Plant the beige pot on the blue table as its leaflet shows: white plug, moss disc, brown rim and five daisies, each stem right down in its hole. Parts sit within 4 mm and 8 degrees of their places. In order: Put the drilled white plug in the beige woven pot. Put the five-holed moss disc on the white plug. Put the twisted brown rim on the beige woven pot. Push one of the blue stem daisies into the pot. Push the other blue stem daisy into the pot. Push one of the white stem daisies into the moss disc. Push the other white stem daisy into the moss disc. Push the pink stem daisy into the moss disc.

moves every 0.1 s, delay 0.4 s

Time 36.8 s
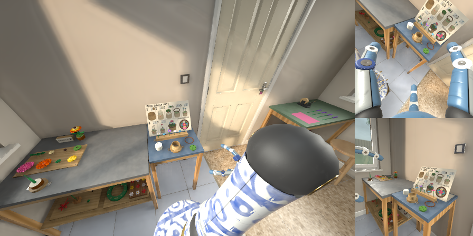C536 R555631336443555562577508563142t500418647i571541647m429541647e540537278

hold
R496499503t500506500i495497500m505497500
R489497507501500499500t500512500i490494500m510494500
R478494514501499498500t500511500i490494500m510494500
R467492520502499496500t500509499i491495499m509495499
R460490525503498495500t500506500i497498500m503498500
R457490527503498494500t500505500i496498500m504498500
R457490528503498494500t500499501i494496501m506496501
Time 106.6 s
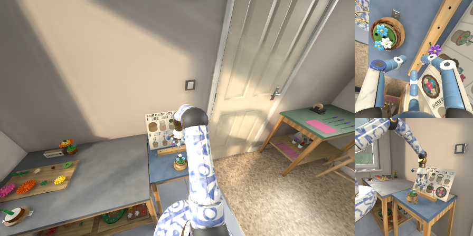C536 R504670404502600499492501600036t500474647i523513647m478513647e515565336

hold
hold
hold
R500506500
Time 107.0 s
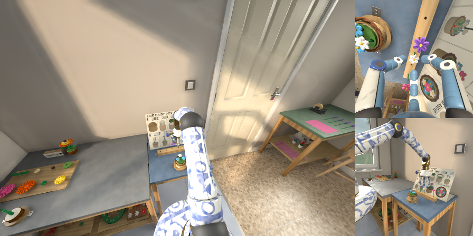C536 R503675411501600499502501600036t500474647i523513647m478513647e514573342

R500512501501500499500t500503500i497498500m503498500
R501514502t500505500i495497500m505497500
R501512502500500500500t500505500
R501507501t500505500i495497500m505497500
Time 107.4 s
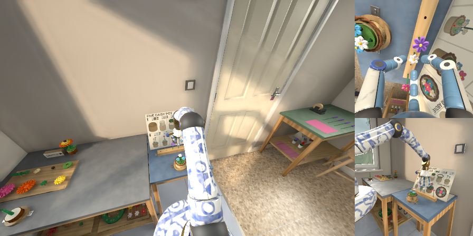C536 R503675412501600500501500600036t500474647i523513647m478513647e514573342

Rt500505500i495497500m505497500
Rt500502499i495498498m505497498
Rt500506497i490495495m510494495
Rt500510494i486492491m514492491
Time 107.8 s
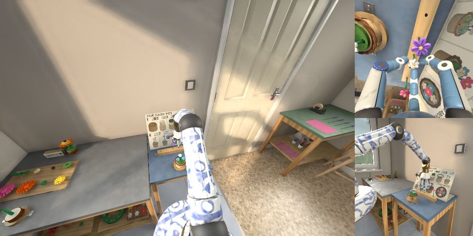C536 R504680412501600500501500600027t500479647i519511647m482511647e514576343

R500501500t500511495i486492492
hold
Ri487493494
R500499500
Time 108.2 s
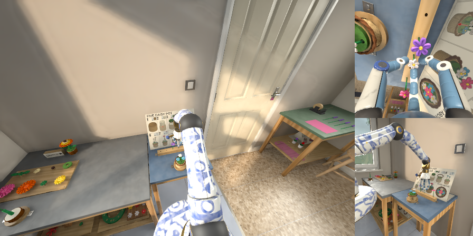C536 R504681412501600500501500600024t500480647i517510647m483509647e514576343

R500495500
R500490500
R500485500
R500480500
R501478500
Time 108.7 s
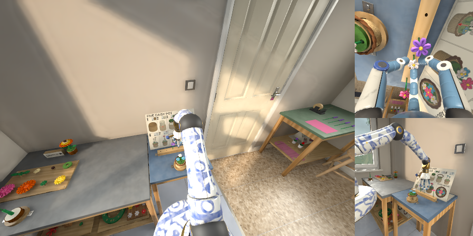C536 R504681412501600500501500600023t500480646i517509646m483509646e514576344

R501478500
R500484500
R500489500
R500495500
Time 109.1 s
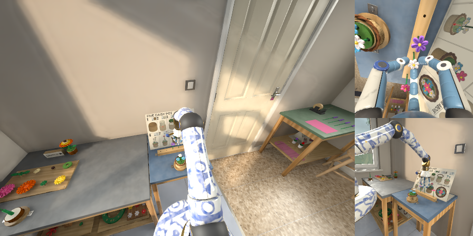C536 R504675412501600500501499600023t500480646i517509646m483509646e514573342

hold
hold
hold
hold
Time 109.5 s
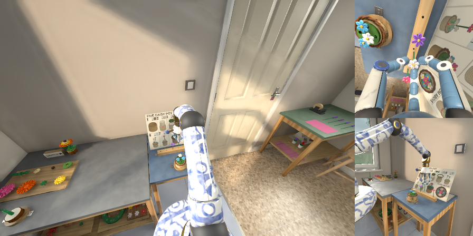C536 R504667412501600501502499600023t500480646i517509646m483509646e514570340

R500493495
R501486489
R503481477
R505479465499500501500
R506479457i487492493m512493494
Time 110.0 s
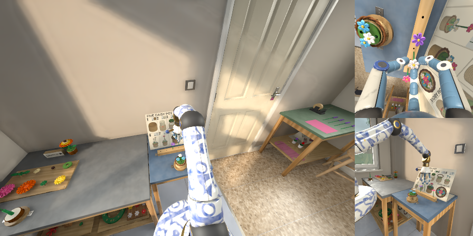C536 R504667412501600500502500600023t500480646i517509646m483509646e514570340

R506482454499500501500
R505488452
R505493452
R505504458498500501500
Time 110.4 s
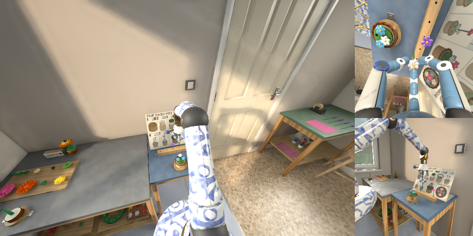C536 R505660403501600501502499600023t500480646i517509646m484509646e516560331

R504515468
R502517482
R501513493
R500508498
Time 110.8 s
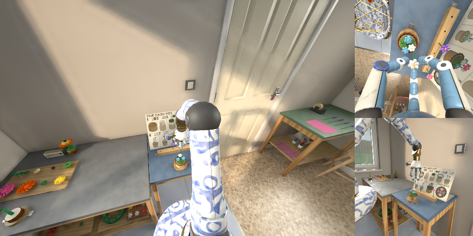C536 R507655383500600501502499600023t500480646i517509646m483509646e518547315

hold
hold
hold
hold
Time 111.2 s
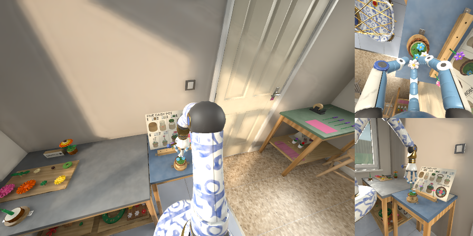C536 R508661373499600499501501600023t500480646i517509646m483509646e519546313

R500501500
R500503500
R501505500
R501505500
R500505500
R500505500
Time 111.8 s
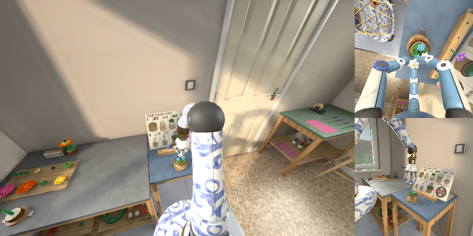C536 R508661373499600499501501600023t500480646i517509646m483509646e518546313

R500506500
R500506500
R500505500
R500505500
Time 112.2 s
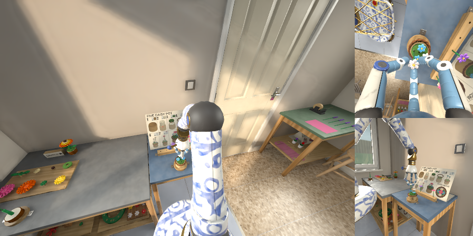C536 R508664373499600499501501600023t500480646i517509646m483509646e518547315

R500505500
R500505500
R500505500
R500506500
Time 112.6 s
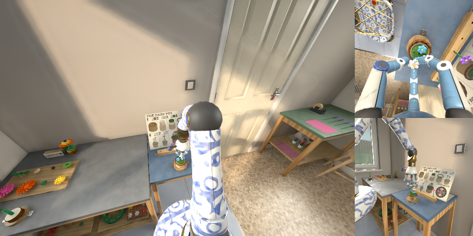C536 R508666373499600499501501600023t500480646i517509646m483509646e518548316

R500506500
R500505500
R500505500
R500505500
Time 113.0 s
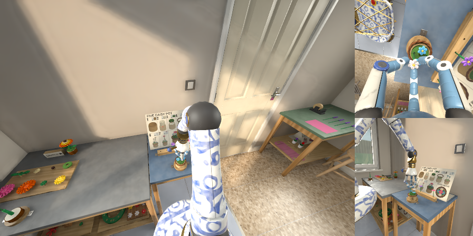C536 R508669373499600499501501600023t500480646i517509646m483509646e518549318

R500505500
R500505500
R500506500
R500506500
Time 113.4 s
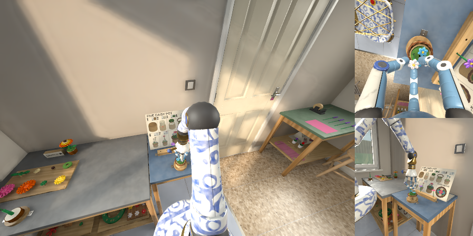C536 R508671373499600499501501600023t500480646i517509646m483509646e518550319

R500505500
R500505500
R500505500
R500506500
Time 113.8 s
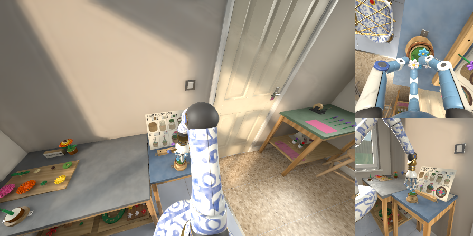C536 R508674373499600499501501600023t500480646i517509646m483509646e518551321

R500504500
Rt500511495m511492495
hold
R500500500
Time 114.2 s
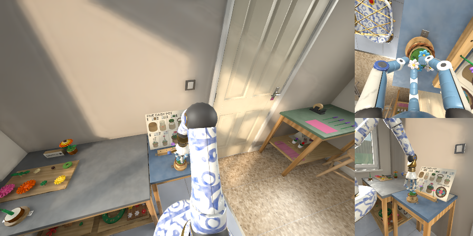C536 R508676373499600499501501600023t500480646i517509646m483509646e517552322

hold
Rt500509496i490494495m510494495
Rt500503498i496498498m504498498
Rt500499500i501500500m499500500
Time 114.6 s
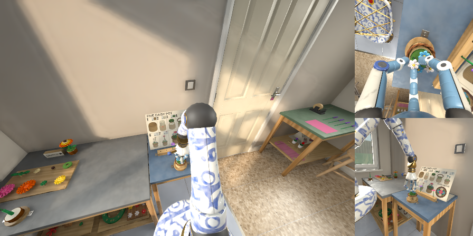C536 R508677374499600499501501600023t500480646i517509646m483509646e517552323

Rt500499500i501500500m499501500
Rt500498500i501501500m499501500
Rt500498500i502501500m498501500
Rt500498500
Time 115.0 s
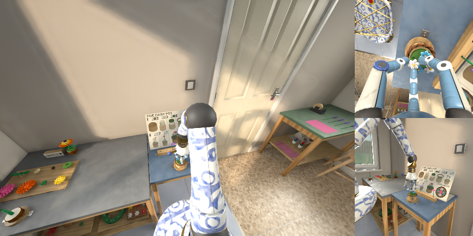C536 R508677374499600499501501600024t500480646i517510646m483509647e517552323

Rt500499500m498501500
Ri501501500
Rm499501500
hold
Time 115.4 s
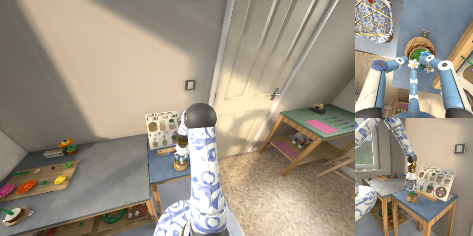C536 R508677374499600499501501600028t500478646i519511646m481511647e517552323

Rt500499500
hold
R500499500
R500493500
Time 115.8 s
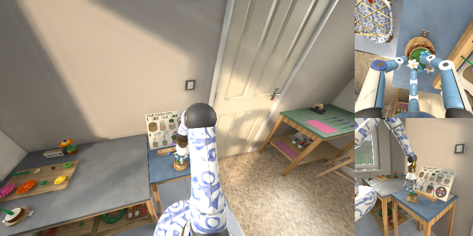C536 R508677374499600499501501600031t500477646i520512647m479511647e517552323

R501487501t500498501i503501500m498501500
R504483510500501500500t500495501i505502500m496503500
R509483521500502500500i504502500
R514487534500503500500t500497500
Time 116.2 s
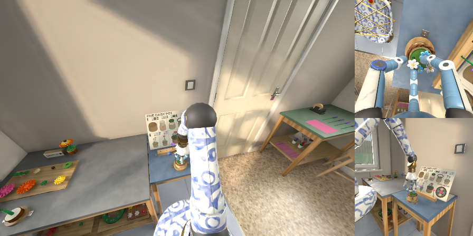C536 R508677373499600499501501600032t500476646i521512647m479512647e517552323

R518490542500504499500i501501500
R520493546501505499500
R520495546501505499500
R520498547501505499500
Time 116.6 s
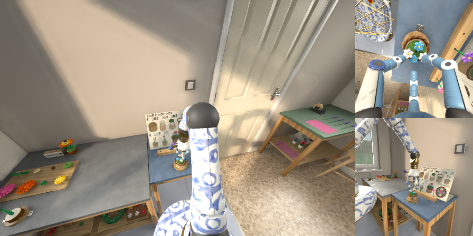C536 R511670380499600499503501600041t500471647i524514647m476514647e518551321

R520501547501504499500
R518504542501504499500
R515507535501504500500
R510509523
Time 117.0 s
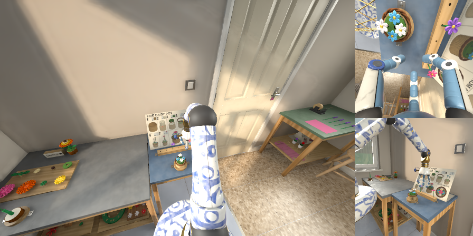C536 R519667400500600499511501599042t500471647i525514647m475515647e521559331

R505510511502501500500
R501506503
R499502501
hold
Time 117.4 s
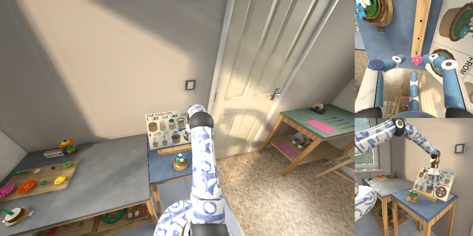C536 R527669416500600499517501599042t500471647i525514647m475515647e524573342

hold
hold
R500506500
R500513500t500503500i498499500m503498500
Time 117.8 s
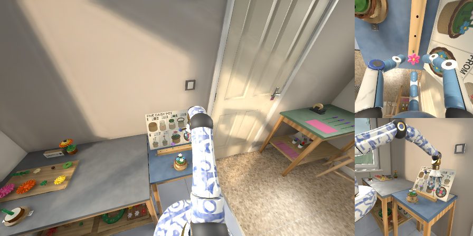C536 R527671418501600500517500599042t500471647i525514647m475515647e524576344

R501515500t500505500i496498500m505497500
R502512500t500505500i496498500
R502506500t500505500i496498500m505497500
Rt500505500i496497500m505497500
Rt500501499i499499499m502499499
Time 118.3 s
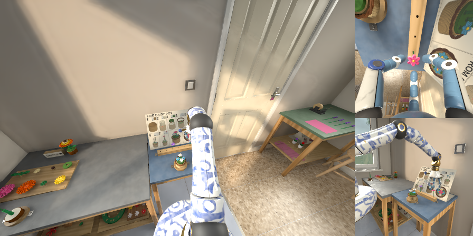C536 R527674418501600500517500599041t500471647i525514647m475514647e524577345

Rt500505498i494496497m507496497
Rt500509496i489494495m512493494
Rt500511495i486492493m514492492
Rm514492493
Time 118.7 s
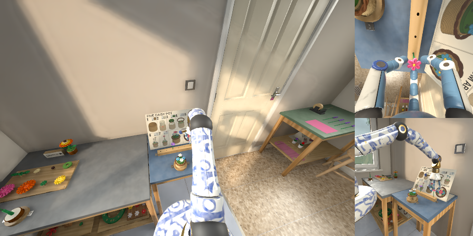C536 R528677418501600500517499599032t500477647i521512647m480512647e524578346

hold
Ri487493494m513492494
R500495500
R500490500
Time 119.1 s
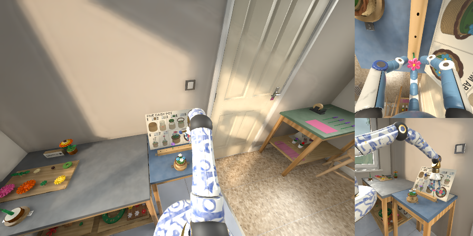C536 R528677418501600500517499599029t500478646i520512646m481511646e524578346

R500484500
R500481500
R500479500
R500478500
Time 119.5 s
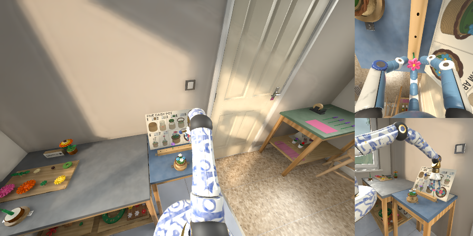C536 R528676418501600500517499599029t500478646i520512646m481511646e524578345

R500482500
R500489500
R500495500
hold
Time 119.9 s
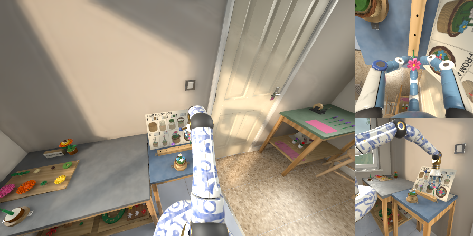C536 R528670418501600501517499599029t500478646i520512646m481511646e524575343

hold
hold
hold
R497493495
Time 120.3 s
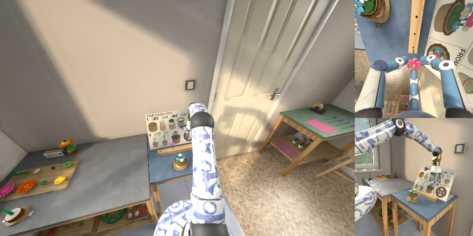C536 R528663418501600501517499599029t500478646i520512646m481511646e524573342

R493487488
R487482475500499499500
R482480464
R479480457500499500500
R477483454
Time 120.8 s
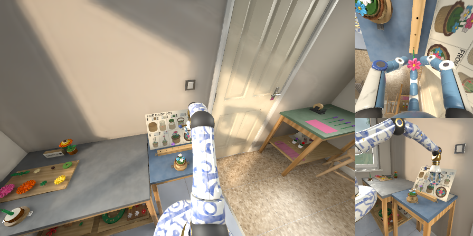C536 R527662417501600501517499599029t500478646i520512646m481511646e524571341

R476486454500499500500t500510496i488492494m514493493
R477488454500499500500
R479493457500499500500
R482498463
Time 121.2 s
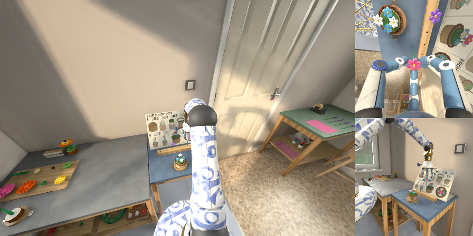C536 R519654401501600502516498599029t500478646i520512646m481511646e520558329

R488504477499499500500
R494507489
R498506497
R499502499499500501500
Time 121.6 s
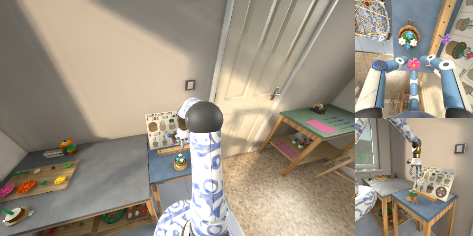C536 R511650384501600503514496599029t500478646i520511646m481511646e517546313

R500500500
hold
hold
R500500500
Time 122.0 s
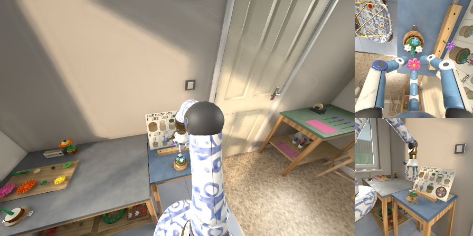C536 R507652378501600503513497599029t500478646i520511646m481511646e516544310

R500502500
R500504500
R499505500
R499505500
R500505500
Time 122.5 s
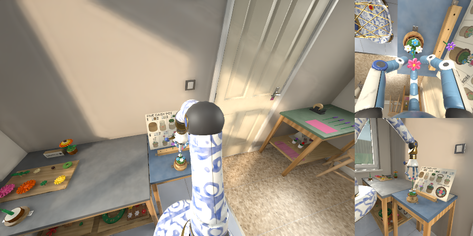C536 R507652378500600502513498599029t500478646i520511646m481511646e517544310

R500505500
R500505500
R500505500
R500505500
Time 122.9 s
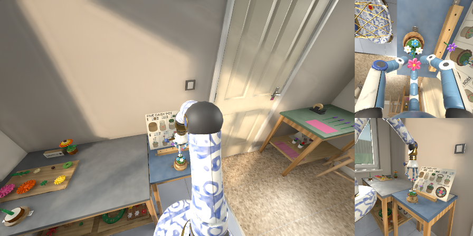C536 R507654378501600502513498599029t500478646i520511646m481511646e516545311

R500505500
R500505500
R501505500
R501505500e504501503
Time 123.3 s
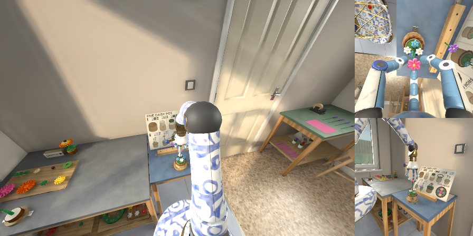C536 R507657378500600502513498599029t500478646i520511646m481511646e516546312

R500505500
R500505500
R500505500i487493494m513492494
R500505500
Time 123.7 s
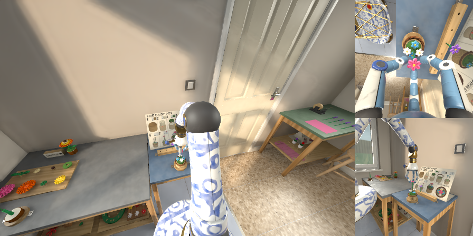C536 R507659378501600502513498599029t500478646i520511646m481511646e516546313

R500505500
R500505500
R500506500
R500506500
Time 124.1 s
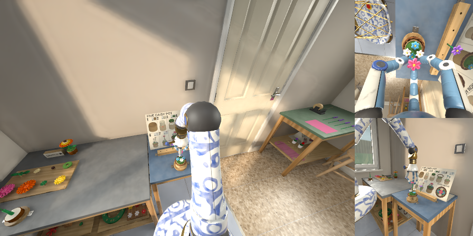C536 R507662378500600502513498599029t500478646i520511646m481511646e517547315

R500505500
R500505500
R500506500
R500506500
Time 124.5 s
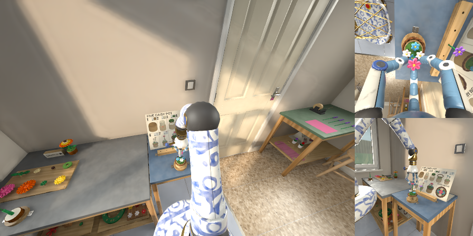C536 R507664378500600502513498599029t500478646i520512646m481511646e517548316

R501505499
R501505499
R500505500
R500506500
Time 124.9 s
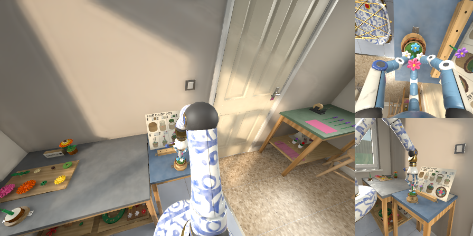C536 R507667378500600502513498599029t500478646i520512646m481511646e516549318

R500505500
R500505500
R500505500
R500506500
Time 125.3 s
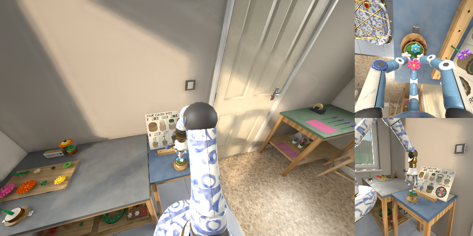C536 R507669378500600502513498599029t500478646i520512646m481511646e516550319

R500506500
R500505500
R500504500
R500503500
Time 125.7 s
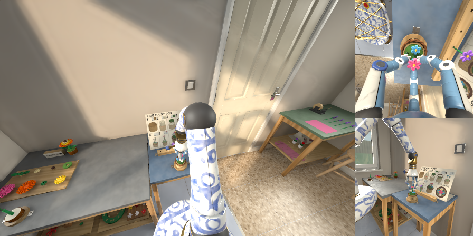C536 R507671378500600502513498599029t500478646i520512646m481511646e516551320

hold
hold
hold
Rt500505498i493496497m507496497
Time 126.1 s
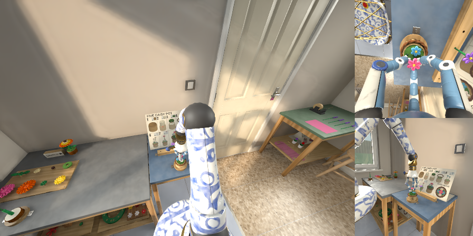C536 R507674378500600502513498599029t500478646i520512646m481511646e516552322

Rt500501500i499500500m501500500
Rt500499500i501500500m499500500
Rt500498500i501501500m499501500
Rt500498500i502501500m498501500
Rt500498500
hold
Rm498501500
Rt500499500
Rt500499500
Rt500499500i501500500
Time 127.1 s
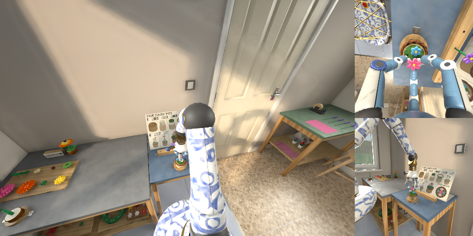C536 R507674378500600502513498599035t500475646i523513646m478512647e516552322

Rt500499500
hold
hold
R500490500
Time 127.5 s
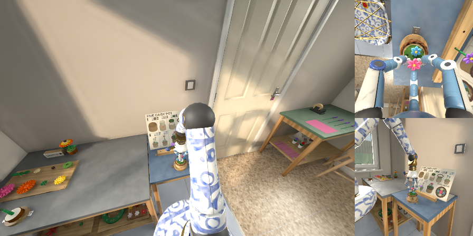C536 R507674378500600502513498599037t500473646i523513646m477513647e516552322

R500481499
R500476496501500500500
R500474495503500500500
R499471497508500502500
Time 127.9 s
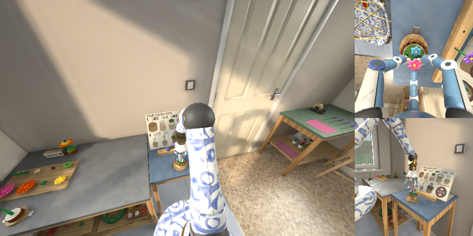C536 R507674378500600502513498599039t500473646i524513646m477513647e516552322

R498469500514500504500
R498468501517500504500
R498467499518500504500
R498466497518500505500
